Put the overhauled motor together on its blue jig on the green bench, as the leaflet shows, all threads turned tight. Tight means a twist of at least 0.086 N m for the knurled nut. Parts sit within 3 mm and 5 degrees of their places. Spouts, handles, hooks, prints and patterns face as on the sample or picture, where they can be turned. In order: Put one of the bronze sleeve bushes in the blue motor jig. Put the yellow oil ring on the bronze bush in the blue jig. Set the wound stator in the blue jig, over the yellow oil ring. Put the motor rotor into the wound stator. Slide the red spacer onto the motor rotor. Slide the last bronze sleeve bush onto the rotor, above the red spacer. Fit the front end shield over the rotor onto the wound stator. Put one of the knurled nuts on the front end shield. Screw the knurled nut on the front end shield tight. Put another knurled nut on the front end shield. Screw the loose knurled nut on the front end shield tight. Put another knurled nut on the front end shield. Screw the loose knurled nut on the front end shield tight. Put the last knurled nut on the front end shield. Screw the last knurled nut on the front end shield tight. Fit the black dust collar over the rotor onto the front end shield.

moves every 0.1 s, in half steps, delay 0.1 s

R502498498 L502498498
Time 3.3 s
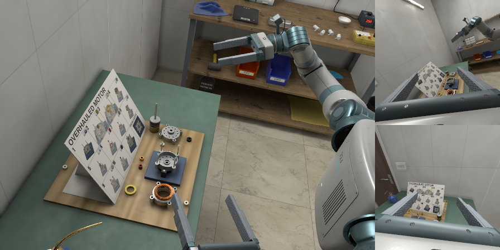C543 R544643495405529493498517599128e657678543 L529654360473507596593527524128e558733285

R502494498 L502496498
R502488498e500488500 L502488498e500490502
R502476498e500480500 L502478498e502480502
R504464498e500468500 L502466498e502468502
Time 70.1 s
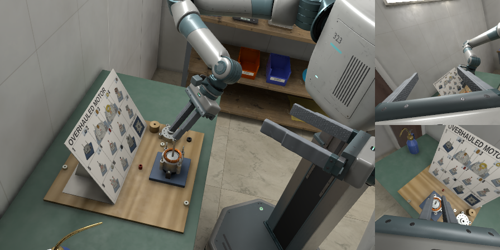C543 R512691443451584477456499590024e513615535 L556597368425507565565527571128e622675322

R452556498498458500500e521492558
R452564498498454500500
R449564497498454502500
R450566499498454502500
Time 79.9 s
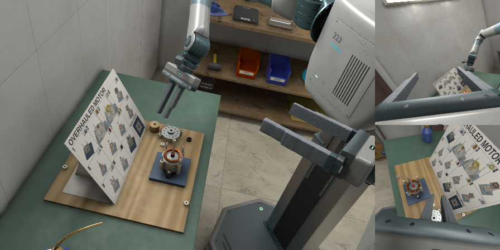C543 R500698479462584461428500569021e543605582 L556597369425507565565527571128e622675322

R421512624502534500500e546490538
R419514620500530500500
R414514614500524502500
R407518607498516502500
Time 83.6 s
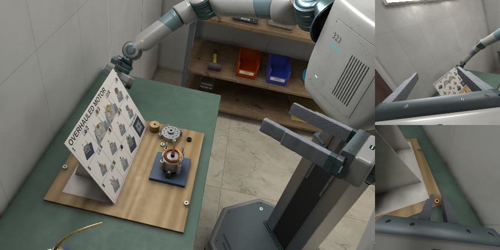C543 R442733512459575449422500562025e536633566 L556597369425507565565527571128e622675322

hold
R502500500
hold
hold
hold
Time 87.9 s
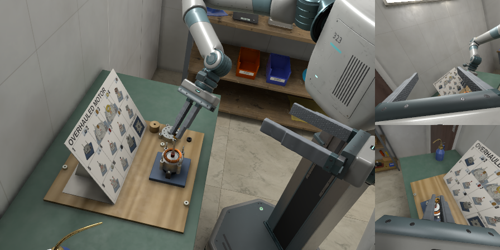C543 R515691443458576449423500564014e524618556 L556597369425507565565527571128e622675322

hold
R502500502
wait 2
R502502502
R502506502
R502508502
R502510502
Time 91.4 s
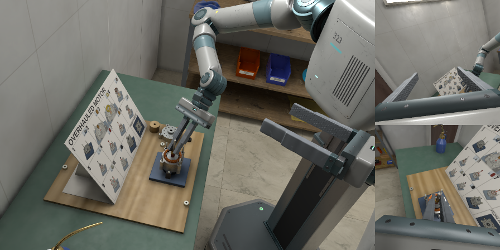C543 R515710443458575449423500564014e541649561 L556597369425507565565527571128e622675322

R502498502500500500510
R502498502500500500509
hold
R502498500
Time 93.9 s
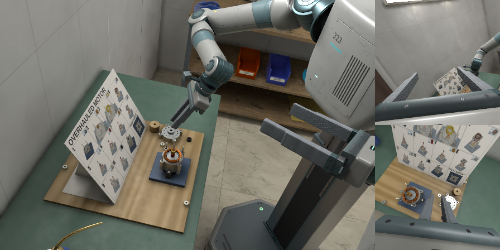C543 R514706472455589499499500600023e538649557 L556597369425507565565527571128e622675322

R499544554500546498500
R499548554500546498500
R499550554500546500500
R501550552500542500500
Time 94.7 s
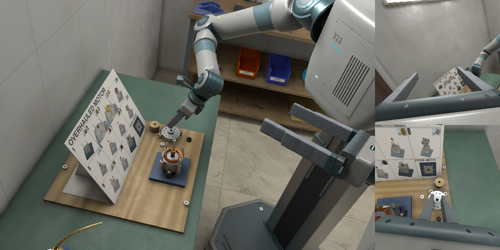C543 R513720488460590519542500591023e545655560 L556597369425507565565527571128e622675322

R502500502500502500500
hold
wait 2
R502504502500500500540
R502512500500500500540
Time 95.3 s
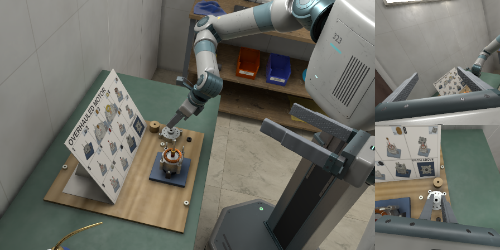C543 R514721488460590519543500590025e545655560 L556597369425507565565527571128e622675322

R502524500500500500540
R502532500500500500524
R502538500
R502540500
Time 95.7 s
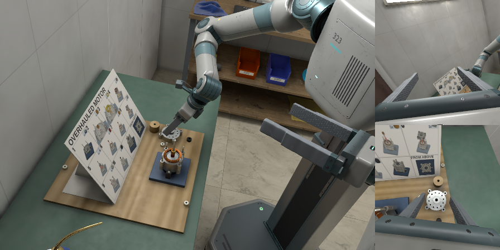C543 R513726488461590519543500590080e546657559 L556597369425507565565527571128e622675322

R502540500
R502536500
R502530500
R502522500
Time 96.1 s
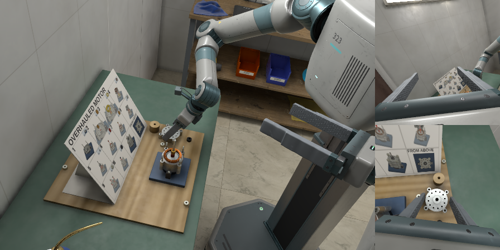C543 R514732488461590519543500590080e548660559 L556597369425507565565527571128e622675322

hold
hold
R502500500
hold
hold
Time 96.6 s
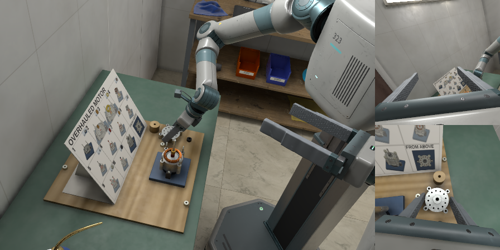C543 R514734488460590519543500590080e548660558 L556597369425507565565527571128e622675322

R502498500500500500460
R502498500500500500460
R500498502500500500490
R500498500500500500490
R500490502500500500490
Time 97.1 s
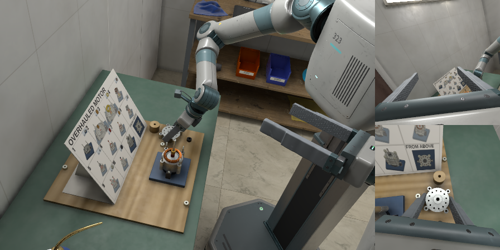C543 R514734488461590519543500590072e548660558 L556597369425507565565527571128e622675322

R502474500
R502448500
R502418500e478470506
R502396498e470462505
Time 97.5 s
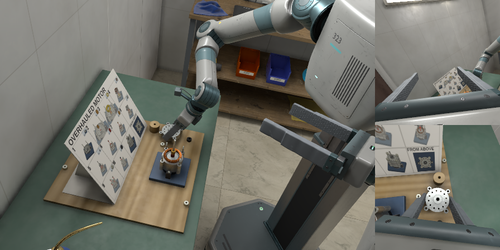C543 R513729488461590519543500590072e547658559 L556597369425507565565527571128e622675322

R501380494e456450498
R503376484500498500500e436432486
R501374470500494500500e419416471
R503384449500490500500e409410450
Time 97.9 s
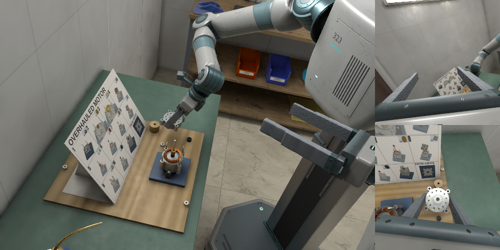C543 R513710486460590518542500591072e537647558 L556597369425507565565527571128e622675322

R505398427500488500500e403412425
R505420405502484500500e400416401
R506442387502482500500e405420380
R505462377502480500500e412418372
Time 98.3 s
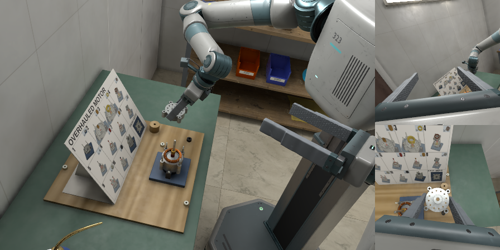C543 R514693474459590515535500594072e521633543 L556597369425507565565527572128e622675322

R506474371500478500500e425418362
R507484379500478500500e438414369
R506494395498482500500e456426388
R505504423498486500500e475454420
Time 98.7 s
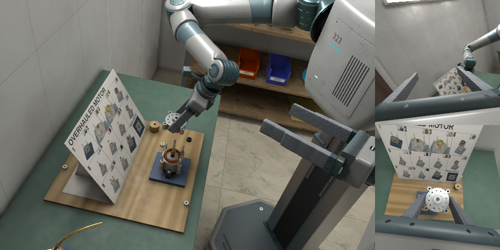C543 R515690452457589511523499597072e510620520 L556597368425507565565527572128e622675322

R504516455
R502518482
hold
hold
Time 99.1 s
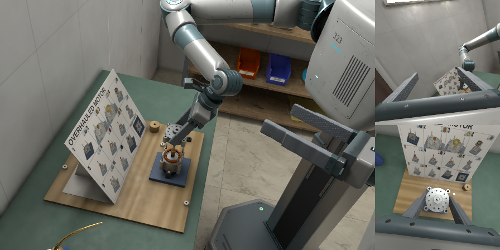C543 R515692444456590508519500598072e509618514 L556597368425507565565527571128e622675322

hold
hold
R502500502
R502504502
R502508500
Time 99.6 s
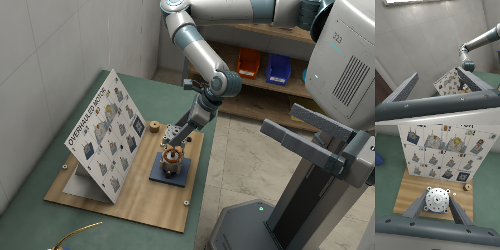C543 R515693444456590508519500598072e509619514 L556597368425507565565527571128e622675322

R502510500500500498500
R502510500
R502510502
R502512502
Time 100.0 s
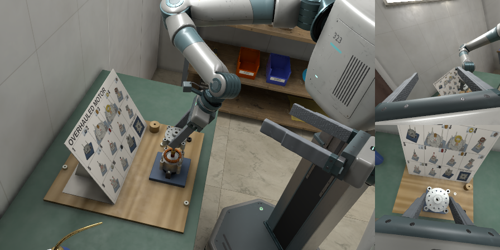C543 R515695444457590508519500598072e509620514 L556597368425507565565527571128e622675322

R502512502
R500512502
R502512502
R502512502
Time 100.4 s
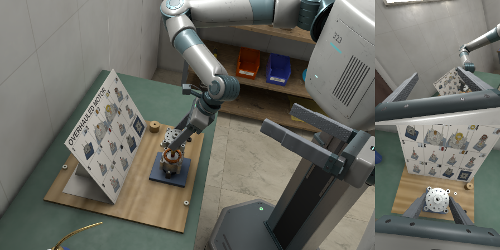C543 R515697444457590508519500598072e510622515 L556597368425507565565527571128e622675322

R502512502
R502512502
R502510502
R502510502
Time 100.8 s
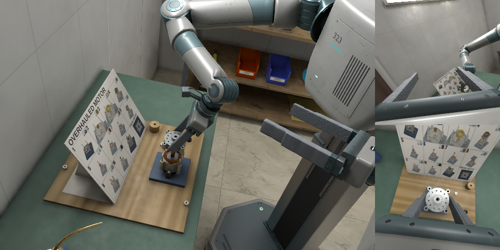C543 R515699444457590508519500598072e510623515 L556597368425507565565527571128e622675322

R502510502
R502512502
R502512502
R502512502
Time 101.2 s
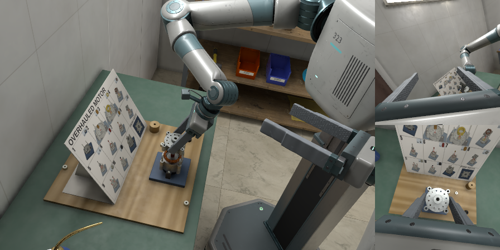C543 R515702444457590508519500598072e510625515 L556597368425507565565527571128e622675322

R502512502
R502512500
R502512500
R502512500e499502494
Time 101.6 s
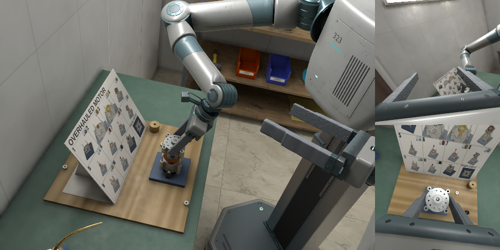C543 R515704444457590508519500598072e511626515 L556597368425507565565527571128e622675322

R502510502
R500510502
R500510502
R502512502
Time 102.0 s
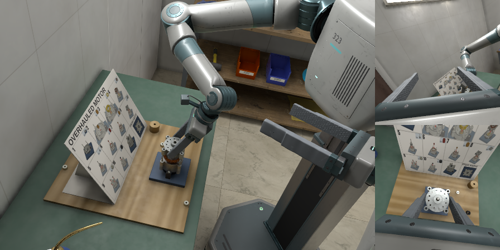C543 R515706444457590508519500598072e511627514 L556597368425507565565527571128e622675322

R502512502
R502510502
R502506502
R502502502
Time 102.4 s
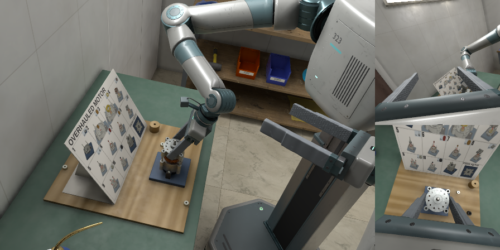C543 R515709444457590508519500598072e511628514 L556597368425507565565527571128e622675322

R502500502
hold
hold
R502508502
R502516502
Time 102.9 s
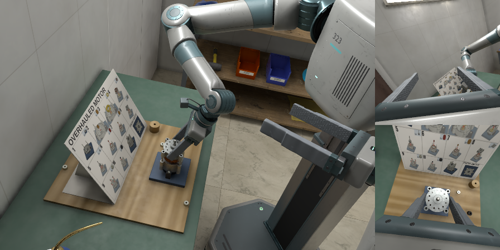C543 R515709444457590508519500598072e511629514 L556597368425507565565527571128e622675322

R502524502
R502524502
R502522502
R502518502
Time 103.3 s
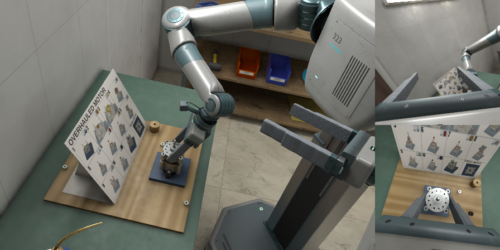C543 R515713444457590508519500598072e512631514 L556597368425507565565527571128e622675322

hold
R502510502
hold
hold
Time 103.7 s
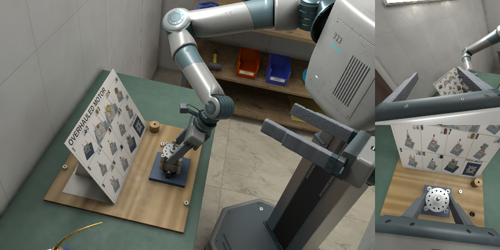C543 R515714444457590508519500598072e512632514 L556597368425507565565527571128e622675322

hold
hold
hold
hold
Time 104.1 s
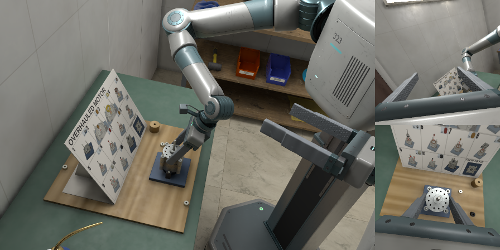C543 R515715444457590508519500598072e512632514 L556597368425507565565527571128e622675322

R502498502500500500500
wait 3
R502498502500500500510
R502498502500500500508
hold
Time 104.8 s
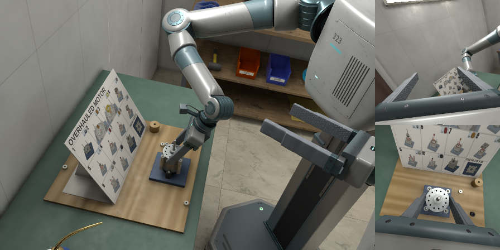C543 R515715444457590508519500598082e512632514 L556597368425507565565527571128e622675322

hold
hold
R500490502
R502480502
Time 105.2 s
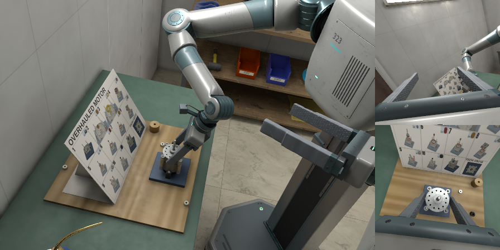C543 R515714444457590508519500598080e512632514 L556597368425507565565527571128e622675322

R498470502
R494468503
R492474503
hold
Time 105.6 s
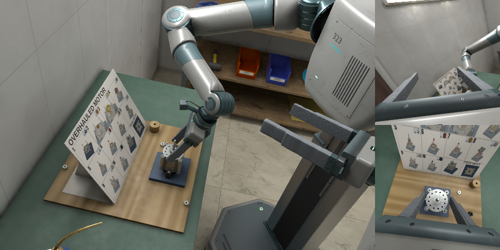C543 R514710444457590508519500598080e512629515 L556597368425507565565527571128e622675322

hold
hold
R502498502500500500460
R502498502500500500460
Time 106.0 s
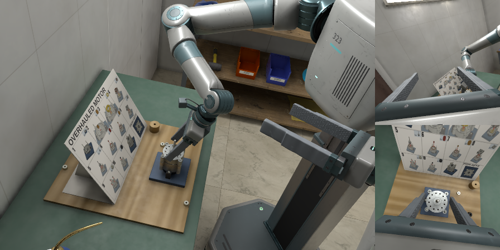C543 R514709444457590508519500598071e512629515 L556597368425507565565527571128e622675322

R502498502500500500464
hold
R500502502
R500508502
R502514502
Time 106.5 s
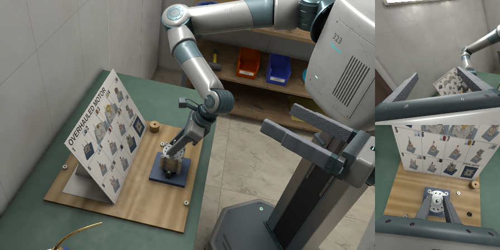C543 R514709444457590508519500598035e512629515 L556597368425507565565527571128e622675322

R502516502
R502518502
R502522502
R502528502
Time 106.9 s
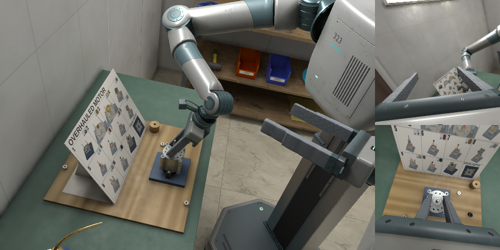C543 R514710444456590508519500598035e512630515 L556597369425507565565527571128e622675322

R502532502
R502536502
R502538502
R502540502
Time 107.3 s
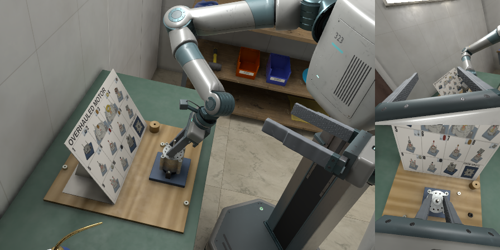C543 R514710444455589509519500598035e512631515 L557597369425507565565527571128e622675322

hold
hold
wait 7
R502522502
R502498502
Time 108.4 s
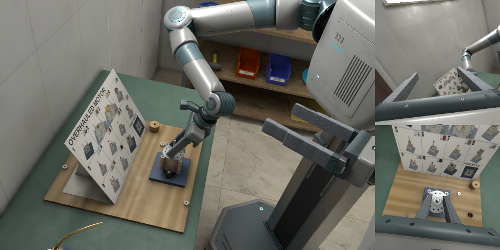C543 R514710444455589509519500598035e512631514 L557597369425507565565527571128e622675322

R502460502
R502418502e486450505
R502384502e482430504
R505382506500498500500e482426506
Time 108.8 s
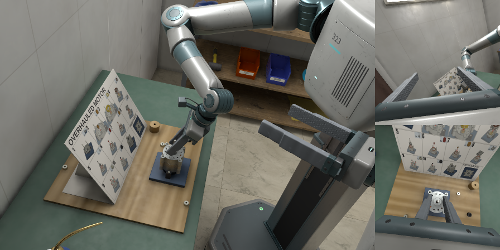C543 R513703444457590508519500598035e510624515 L555597368425507565565526572128e622675322

R503412512500492496500
R498448520499482492500
R493484531499474486500
R490508539498466482500
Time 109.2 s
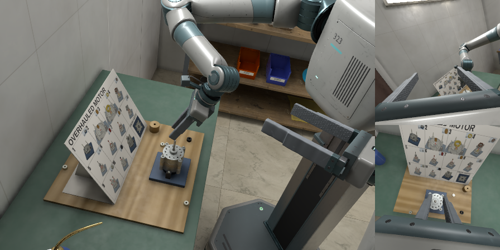C543 R513689446459591505513500599035e510616522 L556597368425507565565527572128e622675322

R490522545500462478500
R492528549500458478500
R492530549502458478500
R492530549502458478500
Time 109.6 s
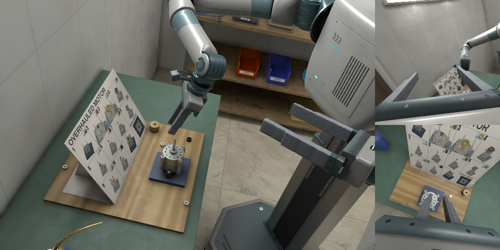C543 R511692453470595498490499599035e514613538 L556597369425507565565527571128e622675322

R492530549504458478500e526484566
R492530549506458479500e521480554
R493530551506458479500
R491530551508458479500
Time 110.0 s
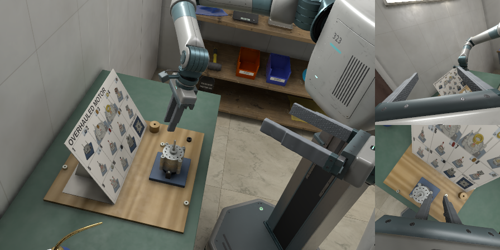C543 R510698462484599495466500594035e518611549 L556597369425507565565527571128e622675322

R491532551508458481500
R493538551510460483500
R494554543509466485500
R497574532507476489500
